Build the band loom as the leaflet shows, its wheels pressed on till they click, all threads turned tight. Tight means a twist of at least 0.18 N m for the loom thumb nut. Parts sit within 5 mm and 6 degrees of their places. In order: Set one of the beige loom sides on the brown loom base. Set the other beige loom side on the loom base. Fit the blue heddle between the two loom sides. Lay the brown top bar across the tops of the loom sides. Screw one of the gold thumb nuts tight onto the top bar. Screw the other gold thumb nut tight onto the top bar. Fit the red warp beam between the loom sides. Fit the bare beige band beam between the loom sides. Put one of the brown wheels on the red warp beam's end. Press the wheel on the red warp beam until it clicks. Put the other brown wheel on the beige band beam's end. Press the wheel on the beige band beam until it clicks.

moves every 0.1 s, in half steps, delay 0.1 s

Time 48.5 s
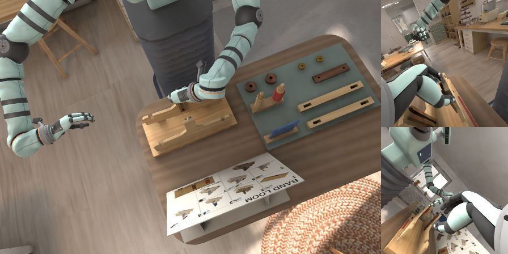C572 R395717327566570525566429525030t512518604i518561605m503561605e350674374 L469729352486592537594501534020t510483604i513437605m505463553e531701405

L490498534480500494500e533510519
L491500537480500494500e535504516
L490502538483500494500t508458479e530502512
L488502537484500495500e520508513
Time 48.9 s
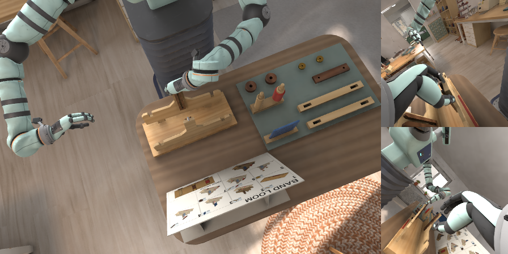C572 R395717327566570525566429525030t512518604i518561605m503561605e350674374 L467730358491597523594501534020t510483604i513437605m505463553e538703409

L489502536486500496500
L489502531488500497500
L493500526492500497500
L494500520496500500500
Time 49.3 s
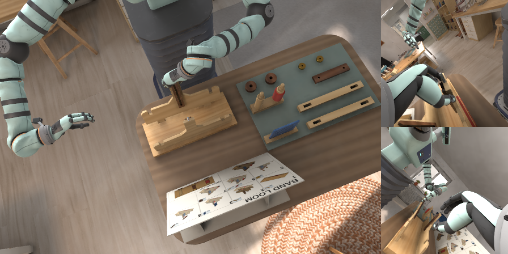C572 R395717327566570525566429525030t512518604i518561605m503561605e350674374 L464731365495599513594500535020t511483604i513437605m505463553e542705412

L497498512
hold
hold
hold
L503496499502500501500
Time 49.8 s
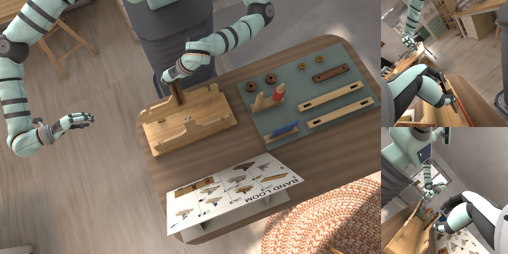C572 R395717327566571525566429525030t512518604i518561605m503561605e350674374 L464731367495599512594501535020t512483604i513438605m505463553e542706413

L504496498505498503500
hold
L502498504
L501498506
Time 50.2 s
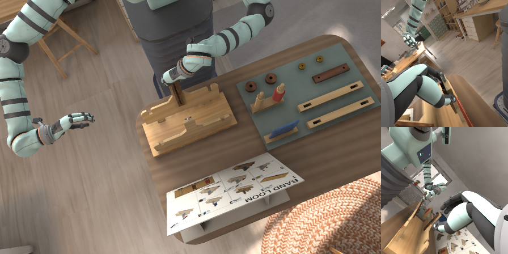C572 R395717327566570525566429525030t512518604i518561605m503561605e350674374 L464731366493599514593501535020t512483604i513438605m505463553e542706413

hold
hold
L501494498504500500500
L505494492508500503500
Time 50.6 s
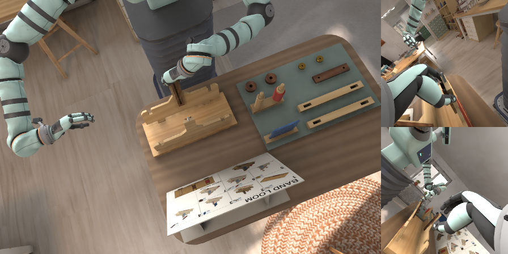C572 R395717327566570525566429525030t512518604i518561605m503561605e350674374 L464732366493599514593501536020t512483604i513438605m505463553e542706414

L508494484511500505500
L510494480514500504500
L511494476516500505500
L513496473517500506500
